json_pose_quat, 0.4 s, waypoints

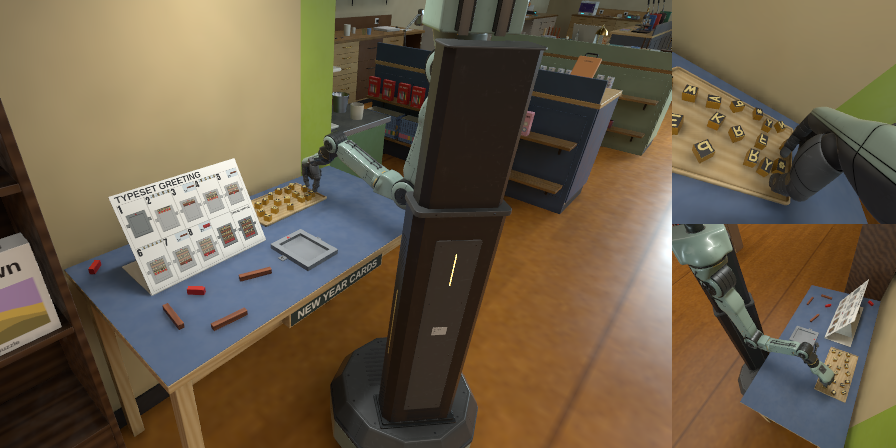R 487 349 70, 3 1 -100, 88 48 4, 17, tips 20 30 149, 20 82 150, 8 52 90, -13 48 80. Base. Camera -1082 460 835, 85 -12 -51, -11 -99 4
{"arm": {"position": [0.487, 0.349, 0.070], "rotation": [0.012, 0.508, 0.861, 0.014], "gripper": 0.017, "thumb": [0.020, 0.030, 0.149], "index": [0.020, 0.082, 0.150], "middle": [0.008, 0.052, 0.090], "ring": [-0.013, 0.048, 0.080]}, "base": [0.000, 0.000, 0.000]}

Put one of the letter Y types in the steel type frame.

{"arm": {"position": [0.485, 0.360, 0.060], "rotation": [0.011, 0.505, 0.863, 0.018], "thumb": [0.020, 0.031, 0.148], "middle": [0.008, 0.052, 0.089], "ring": [-0.013, 0.049, 0.080]}}
